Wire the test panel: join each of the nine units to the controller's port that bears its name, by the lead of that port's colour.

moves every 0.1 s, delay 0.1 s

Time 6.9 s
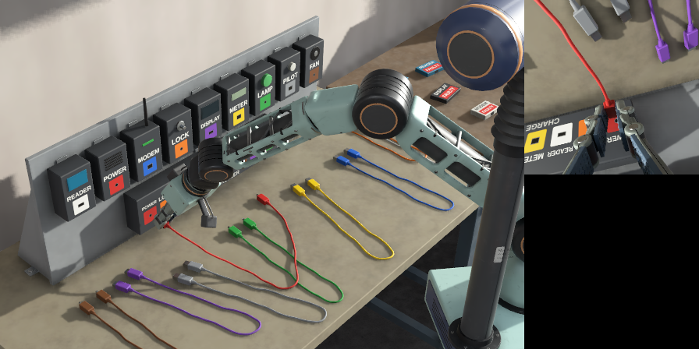C536 R449782600457581539433500425015e551680550

R499498500499501499500
R498499502
R496500503500500500500
R496500504
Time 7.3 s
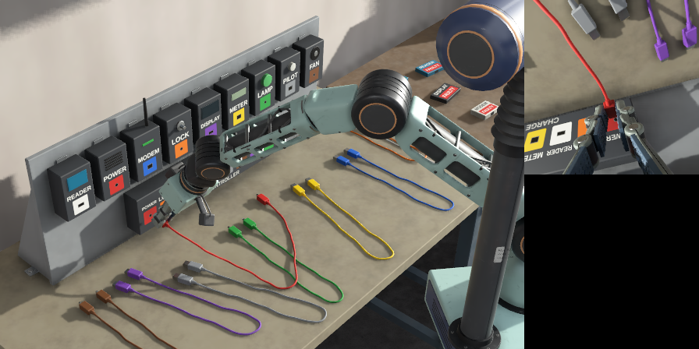C536 R447781600458582538433500426015e551681551

R496500504
R496500504
R496500504
R495499504
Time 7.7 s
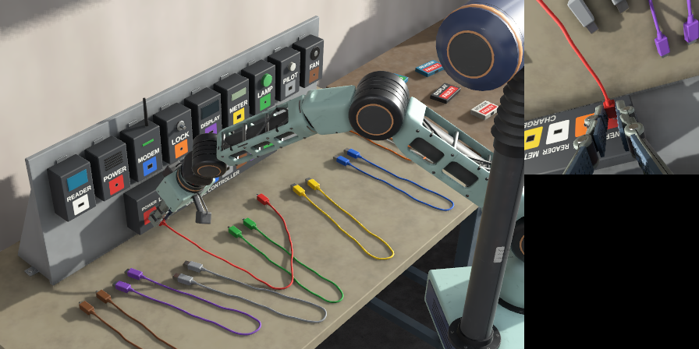C536 R446782602458582538433500426015e550682553

R495499505
R494499506
R493499507
R491499508
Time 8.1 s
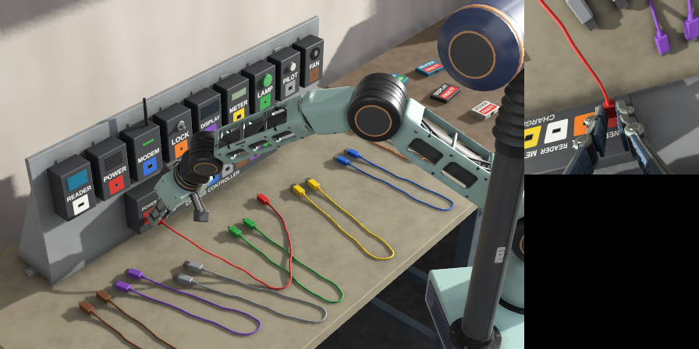C536 R445781602459583537433500426015e549684554

R490500509
R489500511
R488500512
R488500511
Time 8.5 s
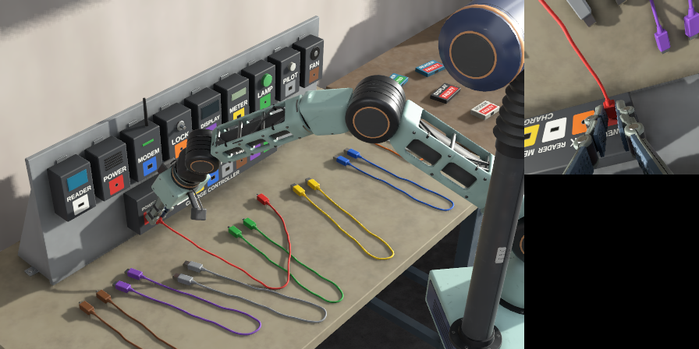C536 R444781603459583537433500426015e548685555

R487500513
R498503502500500500500
hold
hold
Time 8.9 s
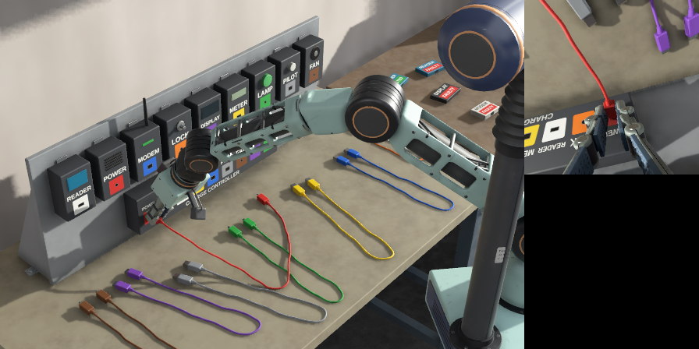C536 R444781603460584537433500426015e549685555

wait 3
R498503502
R499503500
R501503499
hold
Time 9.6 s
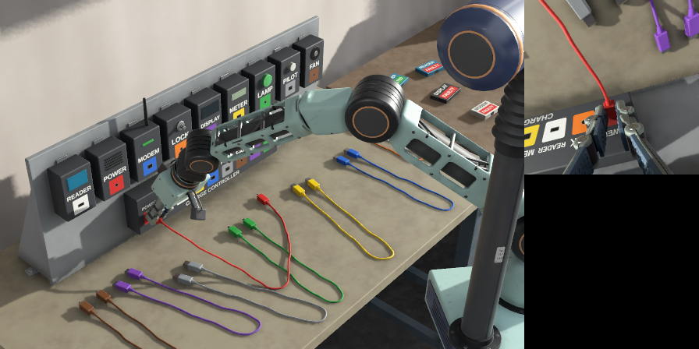C536 R444782603459583537433500426015e549685555

R501503499
hold
hold
R500500500500500500500
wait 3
R500500500500500500517
hold
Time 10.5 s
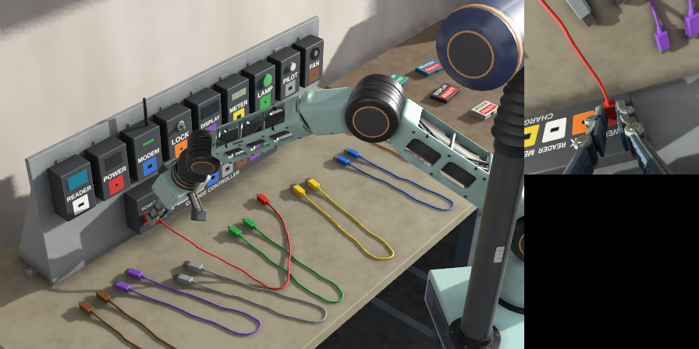C536 R444782603459583538433500426016e549684554

hold
hold
R502498498
R506492493499500499500
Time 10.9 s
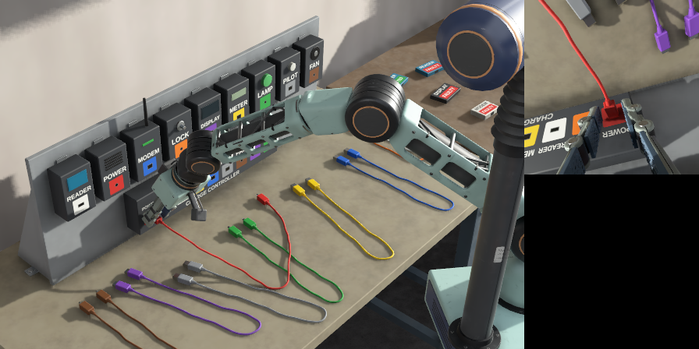C536 R445781602459583537433500426032e549684554

R512485489
R518480486500501499500
R522480489
R526489499500502500500
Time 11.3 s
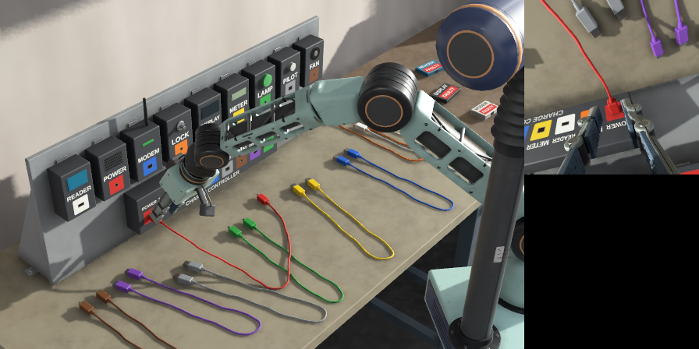C536 R453773597460583538432500427032e555674550

R531499513500503500500
R536506522500503500500
R540508528500504500500
R541509529500504500500
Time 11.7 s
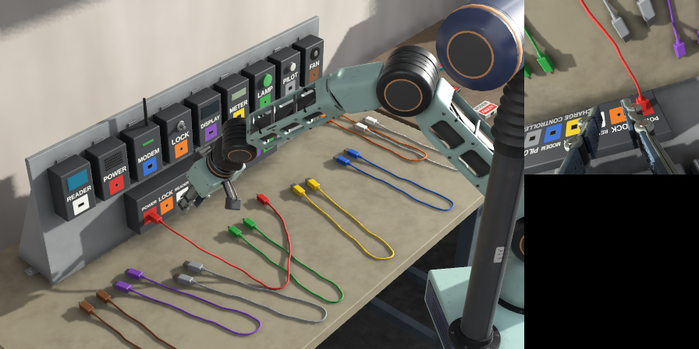C536 R469775608461583540428500430032e562667551

R541509528500503499500
R541509528500503499500
R541510529500504500500
R540509529500504500500
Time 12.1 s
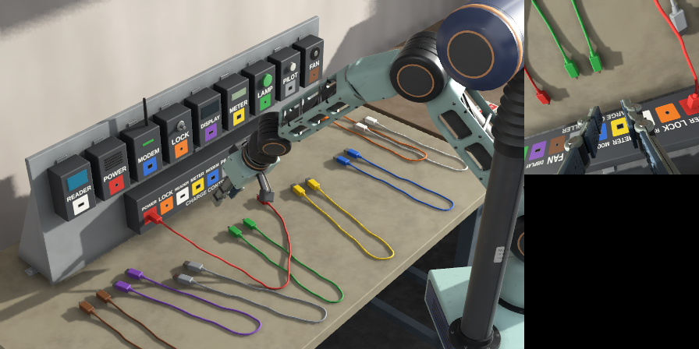C536 R485779619463583542425500434032e568664555

R541509529500504500500
R541509528500504500500
R536510527501503500500
R525513526501503500500
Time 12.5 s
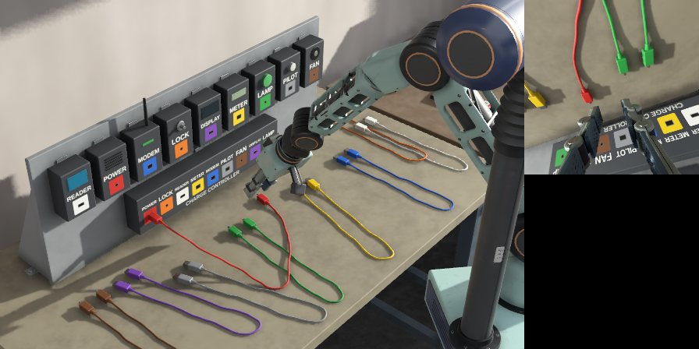C536 R502783632465582544422500438032e572662560

R514515523
R502514517500502499500
R496510511
hold
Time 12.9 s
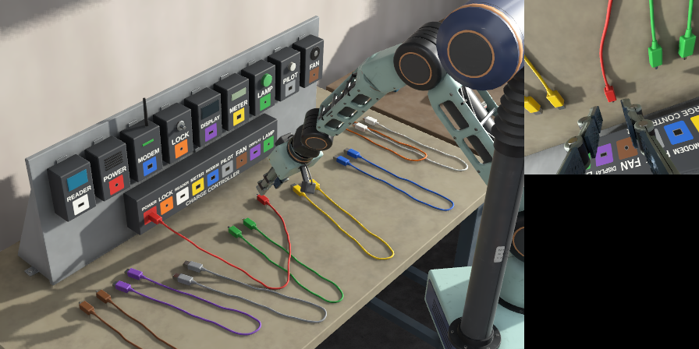C536 R505789640466583545420500440032e570666565

hold
hold
hold
R498507502500499501500
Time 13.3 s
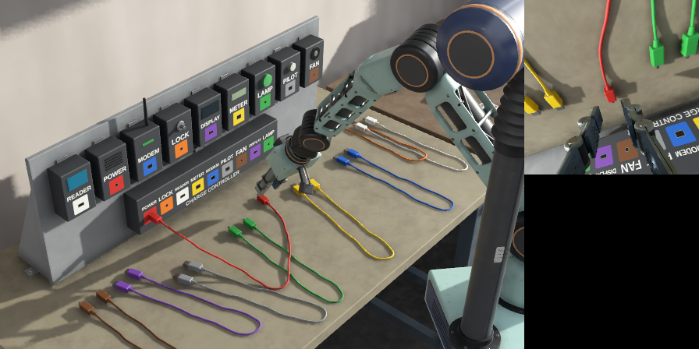C536 R504789640467583545420501440032e569666565

R497513505
R497517506500499501500
R497516505501499501500
R498514504
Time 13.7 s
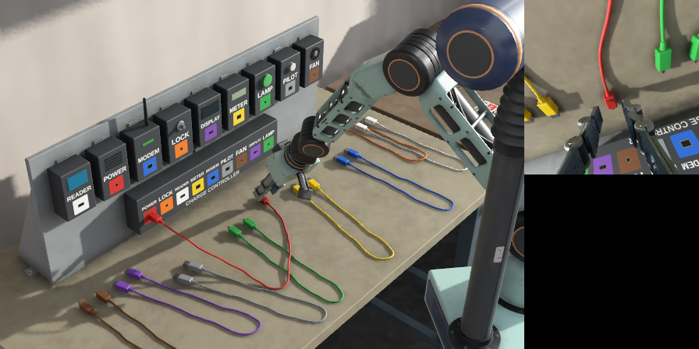C536 R503795642465582545421500439032e566671568

R498512502
R499507501
hold
R500500500
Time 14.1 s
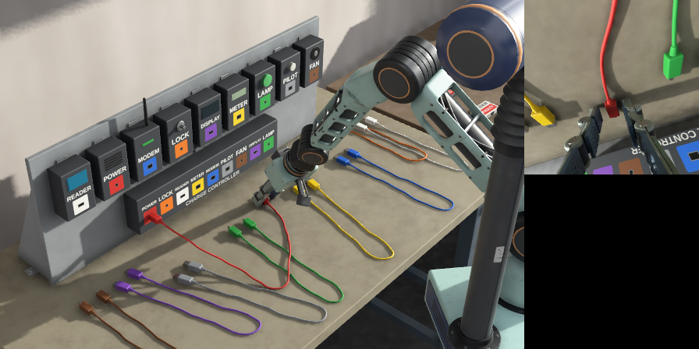C536 R503798643464582545421500439032e563673568

R500500500500500500468
R500500500
hold
hold
